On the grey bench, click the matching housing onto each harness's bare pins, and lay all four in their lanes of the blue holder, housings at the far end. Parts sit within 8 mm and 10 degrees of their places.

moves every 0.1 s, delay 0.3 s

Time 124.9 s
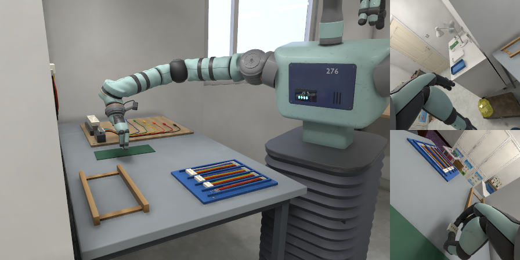C515 R446573463499600500550501413005t515526590i515551591m506537555e483514531 L572486370500600500568500574081t513510603i518411604m503410605e656462362

R543494458499472500500
R543495458500472500500e493509455
R543496459500472500500e495507451
R543497459500472500500
R543499458500472499500
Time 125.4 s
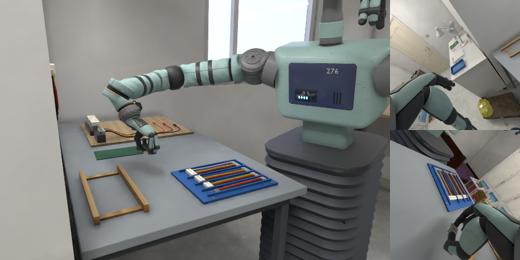C515 R469570440500600500587500452005t515526590i515551592m506537555e479520513 L572486370500600500568500574081t513510603i518411604m503410605e656462362

R543500458500472499500
R543502459499472500500
R542504460499472500500
R540507462500473500500
R531510471500475501500
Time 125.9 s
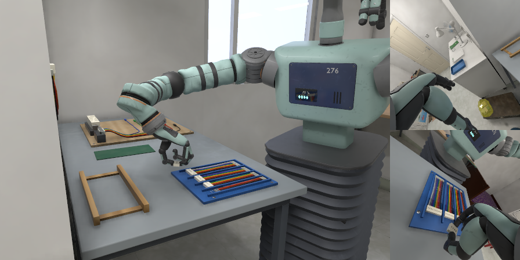C515 R493571416500600500600500505005t515526590i515551592m506537555e482524483 L572487370500600500568500574081t513510603i518411604m503410605e656462362

R520511482499478501500
R509507493499487500500
R502501500
hold
Ri501496498
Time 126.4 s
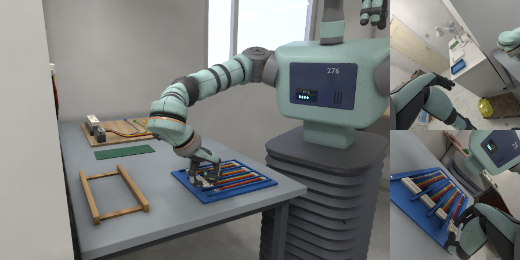C515 R507576402500600500589500545005t515526590i515551592m506537555e493526460 L573487370500600500568500574081t513510603i518411604m503410605e656462362

R500499501500500500500
hold
R501502501500501500500
R501509502500503500500
R501512502499504500500
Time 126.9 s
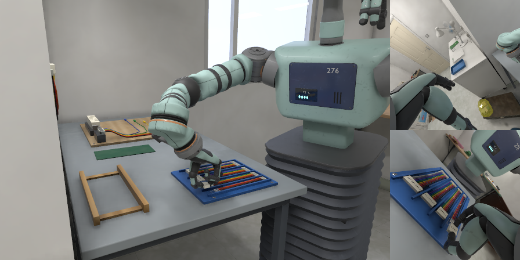C515 R507576402500600500589500546005t515526590i515551592m506537555e493526460 L572487370500600500568500574081t513510603i518411604m503410605e656462362

R501509502
R500505502
hold
R501499501
hold
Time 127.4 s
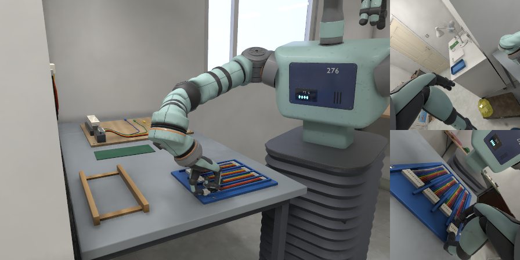C515 R507582402500600500591500542005t515526590i515551591m506537555e494530461 L572487370500600500568500574081t513510603i518411604m503410605e656462362

hold
Rt500502500i500498499
R500498501t501500500i500499500
Rt500499500i500501500
R500497501t500498500i500502500
R501496501t499497500i500503500
R501495502t499497500i500503500
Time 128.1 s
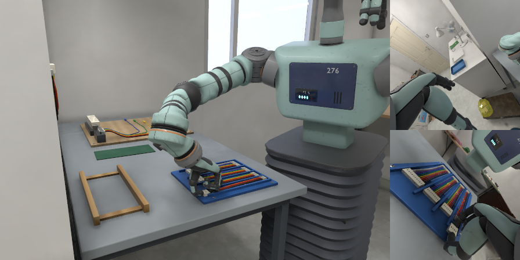C515 R507582402500600500591500542006t515525590i515551591m506537555e494530461 L572487370500600500568500574081t513510603i518411604m503410605e656462362

R500492502t499492501i499509500m500500503
R502490502500500502500t498488502i498514500m500500505
R513492508496497509500t498492500m500500505
R522495514493495515500t498495499m500500505
R519499512494497511500t499498499
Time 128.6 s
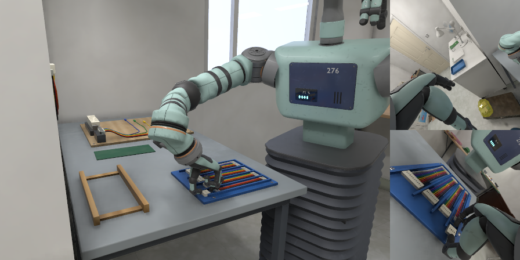C515 R507579402500600500591501542016t514519591i515558592m506537556e493528462 L572487370500600500568500574081t513510603i518411604m503410605e656462362

R511502507t501499500
R504503503t501499500
R501503501
R500501501
hold
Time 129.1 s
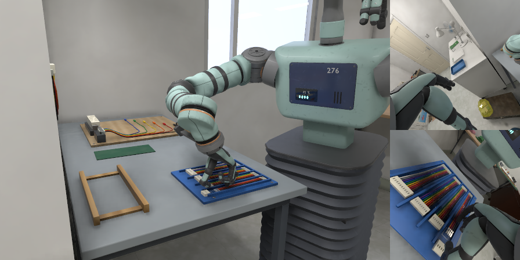C515 R514578406484598491587518545028t512511591i513567592m506537562e490529468 L573486370500600500568500574081t513510603i518411604m503410605e656462362

R499500502
R499500503
Ri499502501
hold
R499497501
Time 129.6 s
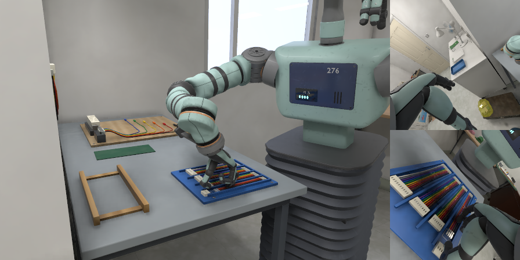C515 R514579407484598492588518545028t513511591i513567591m506537562e489530468 L572487370500600500568500574081t513510603i518411604m503410605e656462362

R497494500
R487493494
R479493489i500499500
R485495492
R495497498
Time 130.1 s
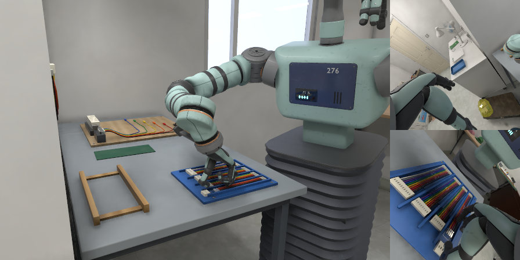C515 R511578405484598492588518545029t513511591i513569592m506537562e489528467 L572486370500600500568500574081t513510603i518411604m503410605e656462362

hold
R500499502
R499499501
R492500496
R485502492
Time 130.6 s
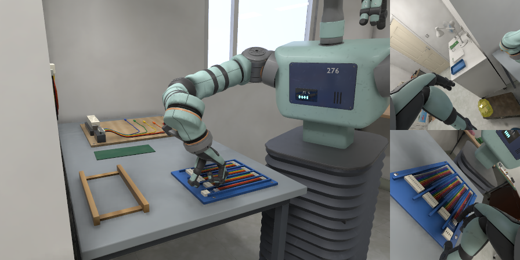C515 R507577403484598492587518545029t513511591i513568592m506537562e490527466 L572486370500600500568500574081t513510603i518411604m503410605e656462362

R486501493
R491499496
R495500498
R498503500
R501502502
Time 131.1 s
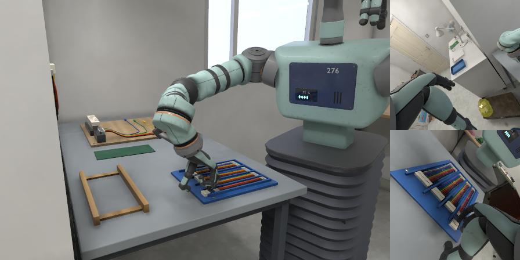C515 R501578400485598492588517545029t513511591i513568592m506537562e492527463 L572487370500600500568500574081t513510603i518411604m503410605e656462362

R504500504
R507500505i500501500
R508500506i500502500
R509500506
R508499505501500499500
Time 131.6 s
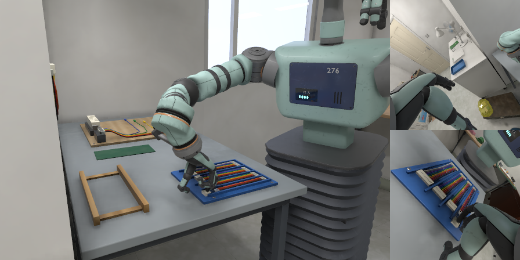C515 R502579401484598492587518545028t513511591i513566591m506537562e492527463 L572487370500600500568500574081t513510603i518411604m503410605e656462362

R506499504503500495500i499503501
R506499504505500490500
R510501506506500487500
R515503509507500487500i500500501
R517502510506500488500i500499500
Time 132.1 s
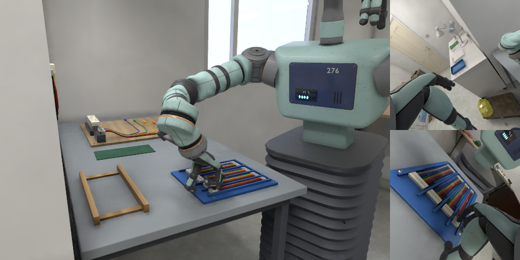C515 R506579403492600496588509546029t513511591i513569591m506537562e492528463 L572487370500600500568500574081t513510603i518411604m503410605e656462362

R516500509505500491500
R513500508503500495500
R509500506i500499500
R505499504
hold
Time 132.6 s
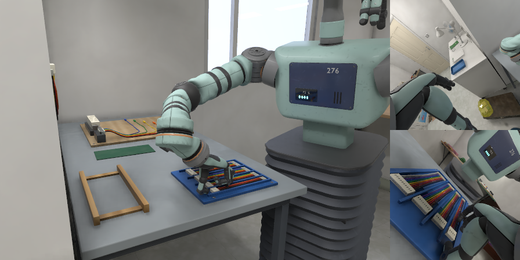C515 R515581407511599506588487546029t513511591i513568592m506537562e493530463 L572486370500600500568500574081t513510603i518411604m503410605e656462362

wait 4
R500499502
hold
hold
hold
R504499503
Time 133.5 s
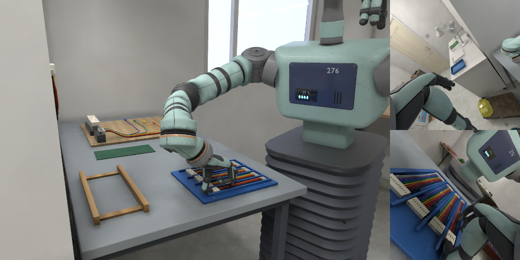C515 R516581408511599506588487546029t513511591i513568592m506537562e493531463 L572487370500600500568500574081t513510603i518411604m503410605e656462362

R507500505
R508500506t501501500
R508500505
R509501505t501502499
R509501506t500504499
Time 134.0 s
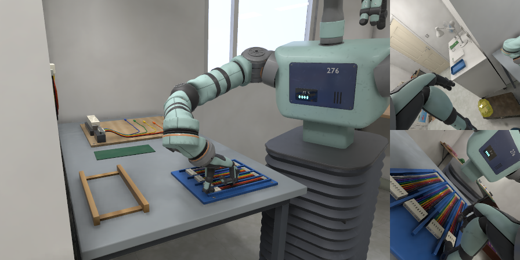C515 R517581409511599506588488546030t513510591i513568592m506537562e492531464 L572487370500600500568500574081t513510603i518411604m503410605e656462362

hold
R508501504t500506499
Rt500507498
Rt500508498
R507502504t500509498
Rt500510497
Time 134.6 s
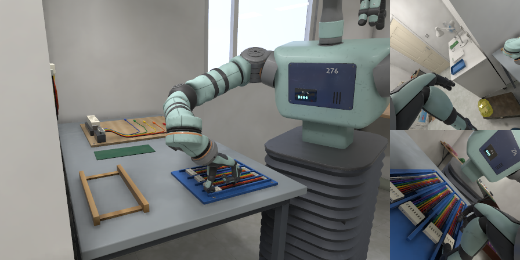C515 R518580410510599506588488546033t513507591i513568592m506537562e491531466 L572487370500600500568500574081t513510603i518411604m503410605e656462362

R503501502t500510497
R499500500t500511497
R495498498t500509497
R492496496499500501500
R488494493496500507500
R484494492493500514500t500499500
R485494493491500517500t500494502
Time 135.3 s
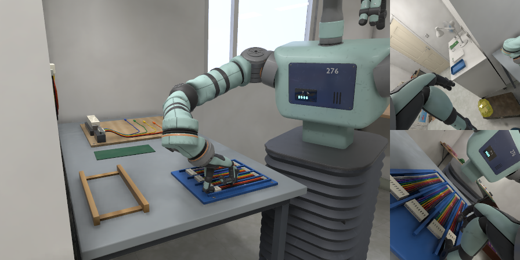C515 R516580408511599506588488546024t513516589i513568592m506537562e492530464 L572486370500600500568500574081t513510603i518411604m503410605e656462362

R488495495491500517500
R492499497494500510500t500495502
R497502499498500503500
Rt500499500
R499501500
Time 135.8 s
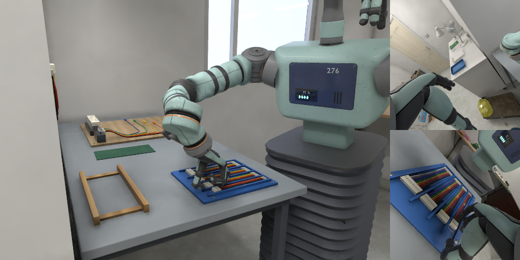C515 R508578404485599493588516545027t513513590i513568592m506537562e490528466 L572487370500600500568500574081t513510603i518411604m503410605e656462362

R498500500
R497500499
R497500499
R498500500
R499497501
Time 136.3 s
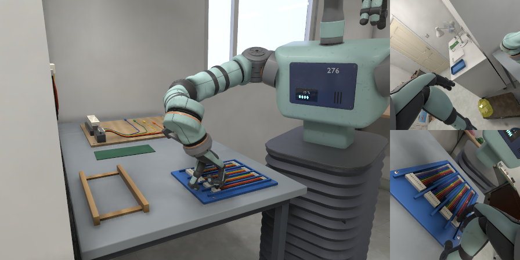C515 R507579403485598492587517545028t513511590i513567591m506537562e491528465 L572486370500600500568500574081t513510603i518411604m503410605e656462362

R500493501i500501501
R503489503502500496500
R507487505504500492500
R511490506505500490500i500500499
R513493507505500490500
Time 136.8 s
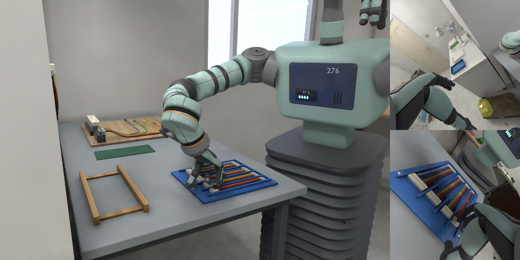C515 R506577403485599493588516545028t513511590i513568592m506537562e490527465 L572487370500600500568500574081t513510603i518411604m503410605e656462362

R508496506503500494500
R503498503
hold
hold
R502487502500506500500
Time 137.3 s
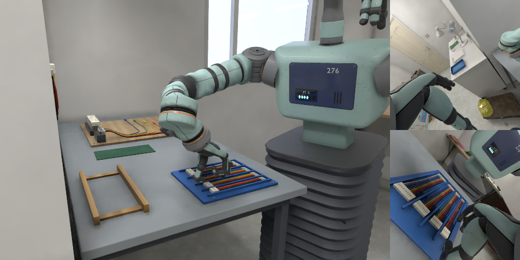C515 R511574406500600500589500546028t513511590i513568591m506537562e490525464 L572486370500600500568500574081t513510603i518411604m503410605e656462362

R505475503500512500500
R510469504500514500500
R514467505500514500500
R518467506500514500500
R520469507500514499500
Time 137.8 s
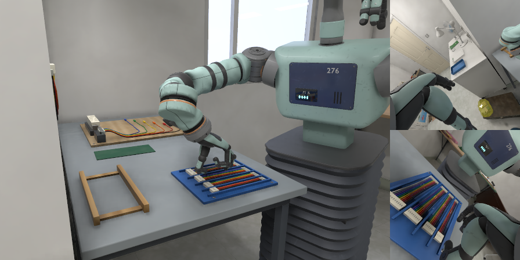C515 R513567406500600500594500535028t513511590i513568591m506537562e488523467 L572487370500600500568500574081t513510603i518411604m503410605e656462362

R519473507500514499500
R517478506500513499500
R511488504500508499500
R503496502
hold
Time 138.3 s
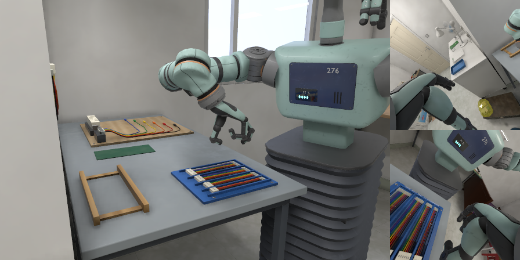C515 R522551409499600500600501509028t513511590i513568591m506537562e484516474 L572486370500600500568500574081t513510603i518411604m503410605e656462362

hold
hold
hold
hold
hold
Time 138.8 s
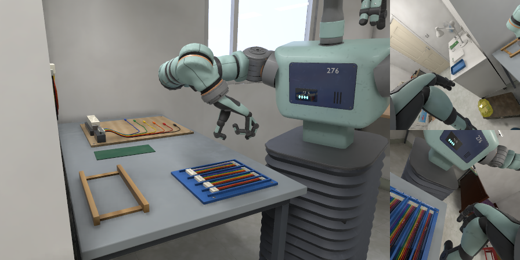C515 R524549410500600500600500504028t513511590i513568591m506537562e483515475 L572487370500600500568500574081t513510603i518411604m503410605e656462362

hold
hold
hold
hold
hold
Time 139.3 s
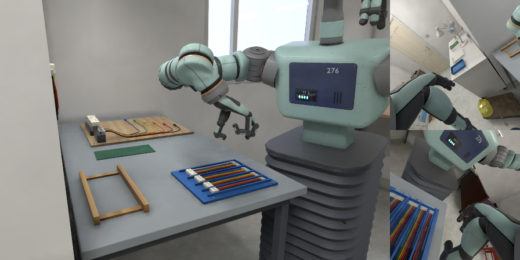C515 R524549410500600500600500504028t513511590i513568591m506537562e483515475 L572487370500600500568500574081t513510603i518411604m503410605e656462362

hold
hold
hold
hold
hold
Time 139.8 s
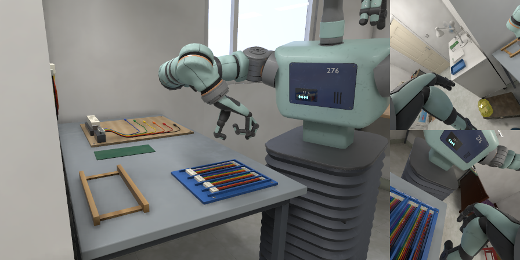C515 R524549410500600500600500504028t513511590i513568591m506537562e483515475 L572487370500600500568500574081t513510603i518411604m503410605e656462362

done
